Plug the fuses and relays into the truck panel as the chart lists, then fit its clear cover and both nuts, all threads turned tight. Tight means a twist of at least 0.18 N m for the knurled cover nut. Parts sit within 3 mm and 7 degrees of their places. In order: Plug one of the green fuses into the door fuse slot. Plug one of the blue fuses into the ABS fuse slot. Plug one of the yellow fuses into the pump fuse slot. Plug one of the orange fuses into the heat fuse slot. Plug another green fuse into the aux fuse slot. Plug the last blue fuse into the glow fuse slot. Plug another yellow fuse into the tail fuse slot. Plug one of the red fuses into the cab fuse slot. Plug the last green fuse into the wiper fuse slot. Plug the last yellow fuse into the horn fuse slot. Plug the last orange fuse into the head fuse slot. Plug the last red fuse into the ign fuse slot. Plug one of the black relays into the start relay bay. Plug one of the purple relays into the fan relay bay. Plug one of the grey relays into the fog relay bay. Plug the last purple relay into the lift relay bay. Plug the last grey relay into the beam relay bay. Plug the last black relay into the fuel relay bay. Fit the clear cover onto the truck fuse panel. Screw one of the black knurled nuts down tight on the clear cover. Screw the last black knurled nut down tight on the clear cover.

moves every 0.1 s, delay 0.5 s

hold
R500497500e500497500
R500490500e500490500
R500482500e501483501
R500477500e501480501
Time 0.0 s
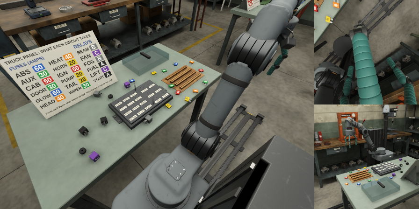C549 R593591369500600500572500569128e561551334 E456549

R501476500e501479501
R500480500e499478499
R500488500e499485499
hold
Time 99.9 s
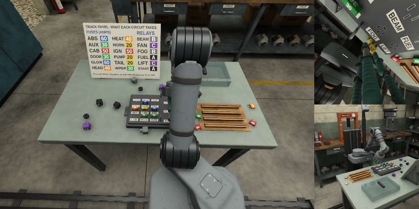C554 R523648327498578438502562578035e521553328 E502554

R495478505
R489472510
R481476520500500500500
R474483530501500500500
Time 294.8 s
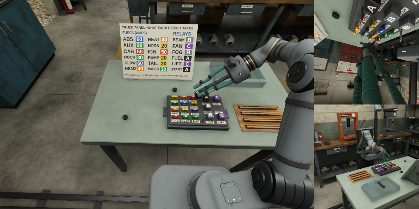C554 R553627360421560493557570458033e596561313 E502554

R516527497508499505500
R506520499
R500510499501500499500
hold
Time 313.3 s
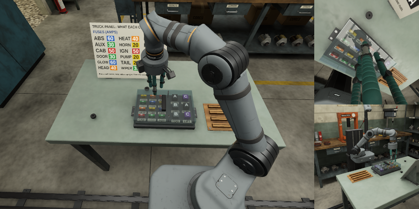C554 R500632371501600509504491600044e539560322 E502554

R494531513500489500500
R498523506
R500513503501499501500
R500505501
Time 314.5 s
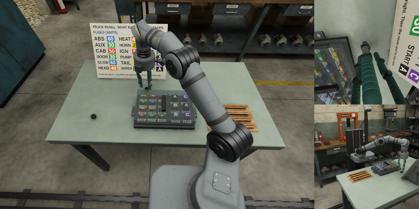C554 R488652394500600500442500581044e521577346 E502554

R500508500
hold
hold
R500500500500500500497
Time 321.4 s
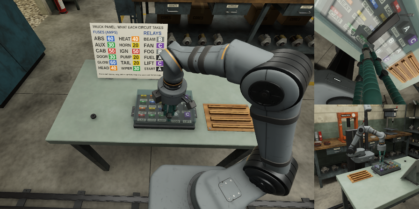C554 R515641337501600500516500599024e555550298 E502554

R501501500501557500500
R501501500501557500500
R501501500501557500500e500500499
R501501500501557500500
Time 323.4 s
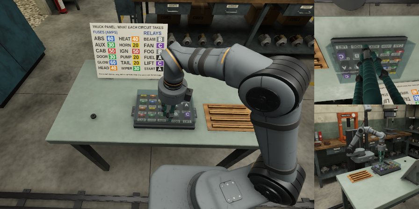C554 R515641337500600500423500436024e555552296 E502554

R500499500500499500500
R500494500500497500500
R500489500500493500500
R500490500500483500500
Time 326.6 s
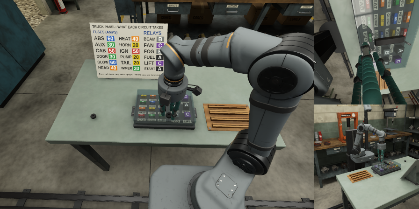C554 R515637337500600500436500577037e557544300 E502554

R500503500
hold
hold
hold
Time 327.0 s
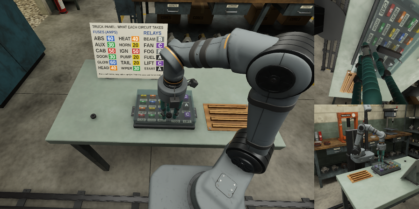C554 R515640337501600500410500544037e556544300 E502554

R500500500500502500490e501503498
R500500500500513500490
R500500500500527500490
R500500500500542500500
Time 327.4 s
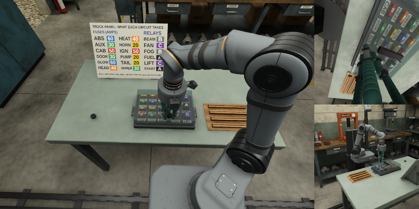C554 R515641337500600500410500544025e555544301 E502554

R500500500501552500500
R500500500501556500500
R500500500501557500500
R500500500501558500500
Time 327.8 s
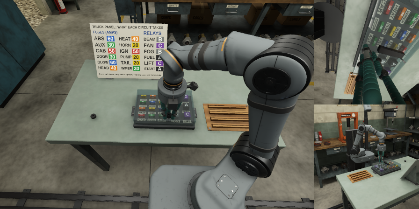C554 R515641337500600500417500556025e555545301 E502554

R500500500501558500500e500504497
R500500500501558500500
R500500500501557500500
R500500500501557500500
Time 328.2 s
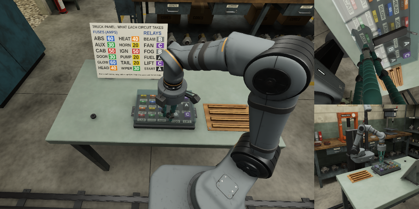C554 R515641337500600500479500598024e556545300 E502554

R500500500501558500500
R500500500501558500500
R500500500501558500500
R500500500501558500500e500505496
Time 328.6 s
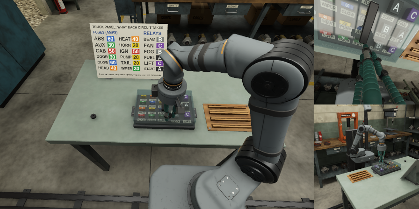C554 R515641337500600500561500579024e555547300 E502554

R500500500501557500500
R500500500501557500500
R500500500501558500500
R500500500501558500500
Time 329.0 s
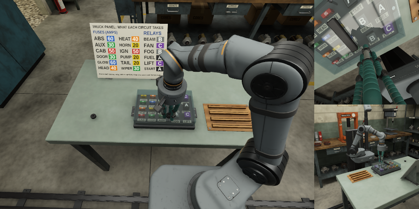C554 R515641337500600500600500505024e556547300 E502554

R500500500501557499500
R500500500501557499500e498506495
R500500500501558499500
R500500500501558500500
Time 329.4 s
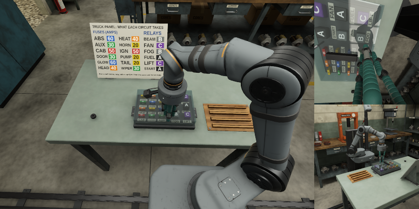C554 R515641337500600500569500428024e556549298 E502554

R500500500501556500500
R500500500500547500500
R500500500500535500500
R500500500500519499500
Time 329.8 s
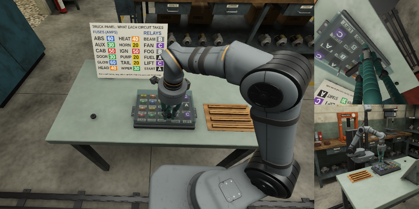C554 R515642337500600500490500400024e555551297 E502554

hold
R500500500501501500500
hold
hold
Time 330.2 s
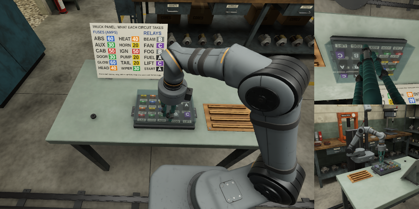C554 R515642337500600500425500434024e555552296 E502554

R500500500500500500513
hold
hold
hold
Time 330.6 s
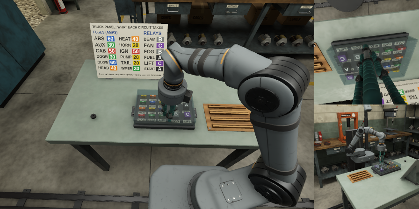C554 R515642337500600500418500443024e555553296 E502554

R500499500
R500494500500497500500
R500489500500492500500
R500490500500483500500
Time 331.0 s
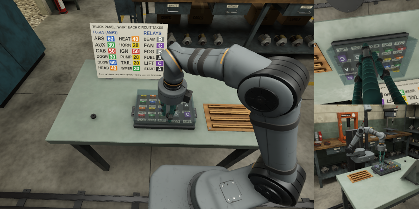C554 R515642337500600500418500443036e555553296 E502554

R500494500500472500500
R500498500500459499500
R500499500500449499500
R500500500500444500500
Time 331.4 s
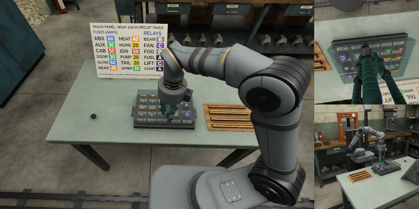C554 R515640337500600500420500440037e555552296 E502554

R500500500499443500500e500499502
R500500500499443500500
R500500500500443500500
R500500500500443500500
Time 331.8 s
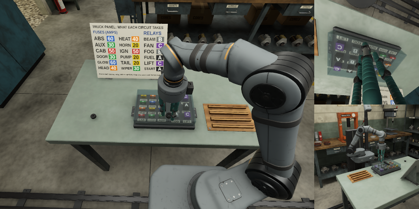C554 R515638337501600500457501410037e556550296 E502554

R500500500500443499500
R500500500500443499500
R500500500499443500500
R500500500499443500500
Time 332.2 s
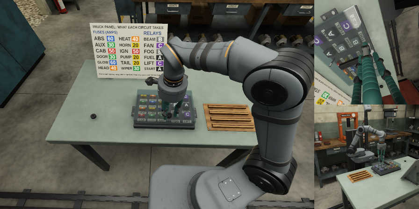C554 R515637337500600500540500408037e556549297 E502554

R500500500500443500500
R500500500500443500500
R500500500500443499500
R500500500499443499500e499501501
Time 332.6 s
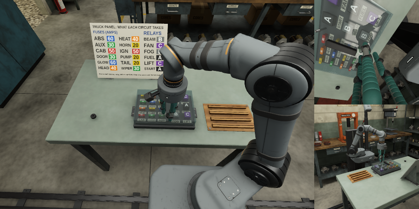C554 R515637337501600501595500470037e556547298 E502554

R500500500499443499500
R500500500500443500500
R499500501500443500500
R500500500499443499500
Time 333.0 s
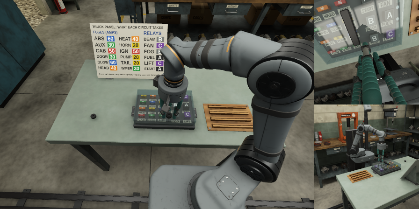C554 R516638337500600501585500552037e557546299 E502554

R500500500499443499500
R500500500500443500500
R500500500500445500500
R501502500500454500500
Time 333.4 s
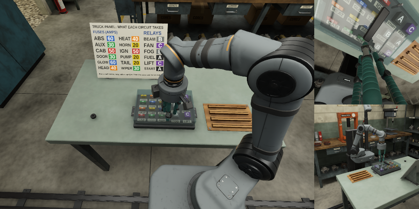C554 R515637337500600501516499599037e557545299 E502554

R500504500500466499500
R500508500500481499500
R500511500500493500484
R500508500
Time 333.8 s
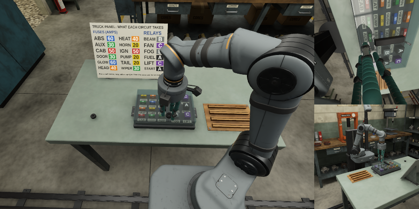C554 R515637337500600500436500577037e557544300 E502554

R500503500
R500501500500501500500
R500500500
hold
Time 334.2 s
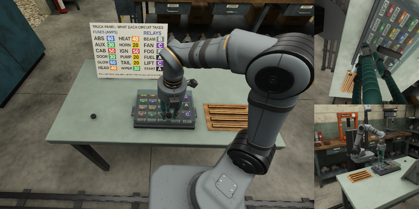C554 R515640337501600500410501543037e556544300 E502554

R500500500500502500490
R500500500500513500490
R500500500500527500490
R500500500500542500500
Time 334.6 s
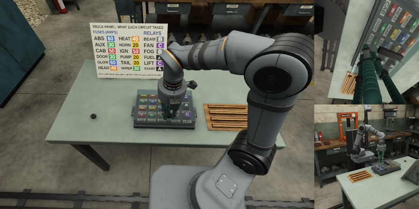C554 R515641337500600500410500544025e555545301 E502554

R500500500500552500500e500505498
R500500500501556500500
R500500500501557500500
R500500500500558500500
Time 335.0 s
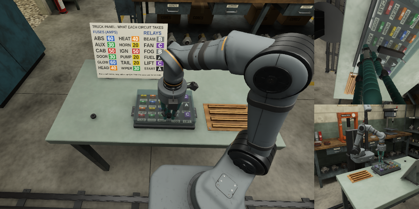C554 R515641337500600500417500556025e556545301 E502554

R500500500501558500500
R500500500501558500500
R500500500501557500500
R500500500501557500500
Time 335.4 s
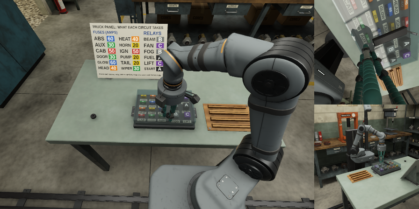C554 R515642337501600500479500598024e555546300 E502554

R500500500501558500500
R500500500501558500500e501505495
R500500500501558500500
R500501500501557500500
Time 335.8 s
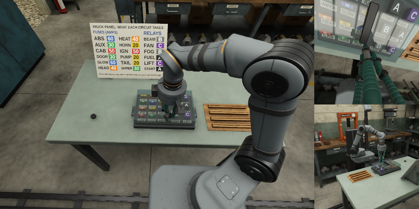C554 R515642337501600500561500579024e555547300 E502554

R500501500501557500500
R500501500501558500500
R500501499501558500500
R500501499501558500500
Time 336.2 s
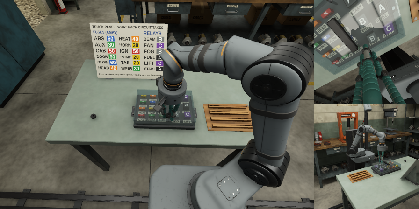C554 R515642337501600500600499505024e555548299 E502554

R500501499501557499500
R500501499501557499500e498506495
R500501499501558499500
R500501499501558500500
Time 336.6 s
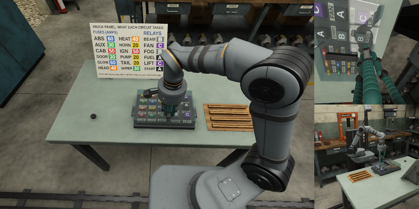C554 R515642337500600499569499427024e555549299 E502554

R500501500501556500500
R500501500501547500500
R500501500501535500500
R500501500500519500500
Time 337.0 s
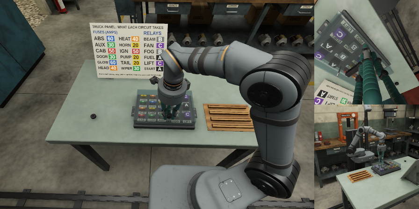C554 R515642337500600500490500400024e555551297 E502554

hold
hold
R500501500500500500513
hold
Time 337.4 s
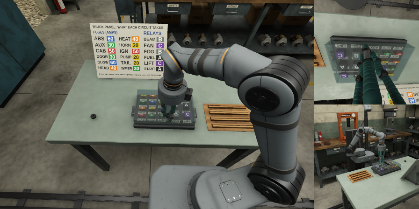C554 R515642337500600500425500434024e555552296 E502554

hold
hold
hold
hold
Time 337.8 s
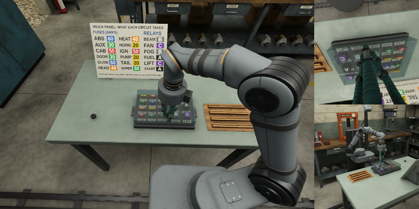C554 R515642337500600500418500443024e555553296 E502554

R500499500500499500500
R500494500500497500500
R500489500500493499500
R500490500500483499500
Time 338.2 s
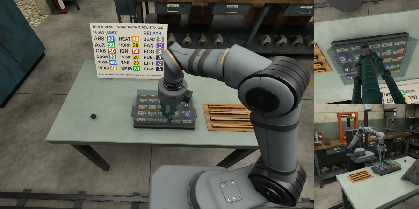C554 R516642337500600500418500443037e555553296 E502554

R500494500500472500500
R500498500500459500500
R500500500500449500500e500499501
R500500500499444500500
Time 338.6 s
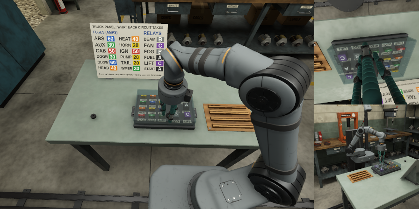C554 R516640337500600500420500441037e555552296 E502554

R500500500499443500500
R499500500500443500500
R500500500500443500500
R498499499500442500500
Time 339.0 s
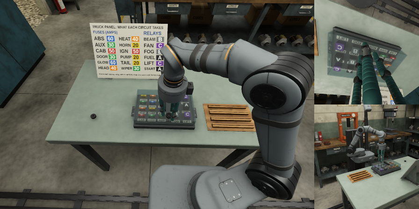C554 R516638337500600501457501410037e556550296 E502554

R494499497499442500500
R491500495499441500500
R498500499500442500500
R502500501499443500500
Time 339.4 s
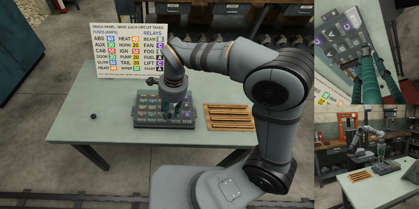C554 R516638337501600500539500408037e556549297 E502554

R501500501499443500500
R499500500499443500500e500501500
R500500500499443500500
R501500500500443500500
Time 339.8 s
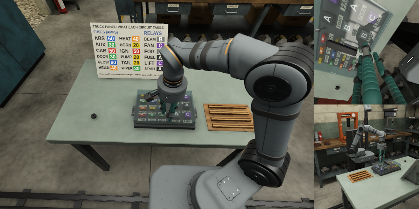C554 R515638337501600501596499470037e557547298 E502554

R500500500500443500500
R499500500500443499500
R500500500500443499500
R500500500499443499500
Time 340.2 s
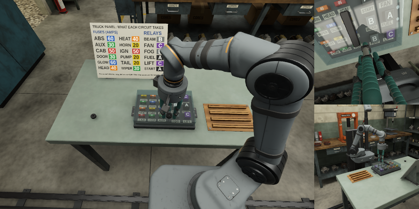C554 R515638337500600500585500552037e557547299 E502554

R500500500499443500500
R500500500500443500500
R500500500500445500500
R500502500500454499500
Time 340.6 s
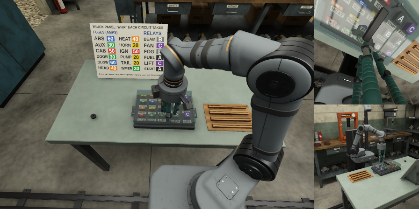C554 R515638337500600501516499599037e557546299 E502554

R500504500500465499500
R500508500500481500500
R500511500500494500484
R501508500
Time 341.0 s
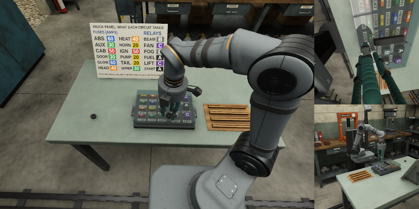C554 R515638337500600500436500577037e557545300 E502554

R500503500
hold
hold
hold
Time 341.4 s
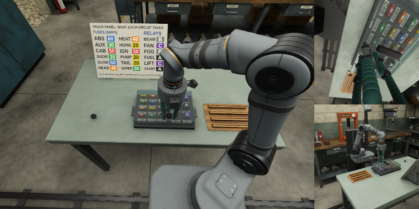C554 R515640337500600500410500544037e556544300 E502554

R500500500500502500490
R500500500500513500490
R500500500500527500490
R500500500500542500500e501504498
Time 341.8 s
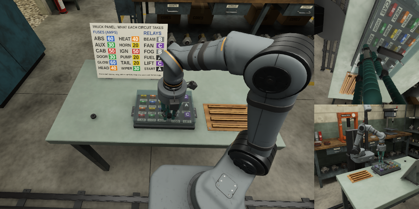C554 R515642337501600500410500544025e555545301 E502554

R500500500501552500500
R500500500501556500500
R500500500501557500500
R500500500501558500500
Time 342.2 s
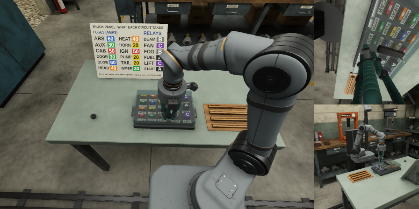C554 R515642337501600500417500556025e555545301 E502554

R500500500501558500500
R500500500501558500500
R500500500501557500500e500504497
R500500500501557500500
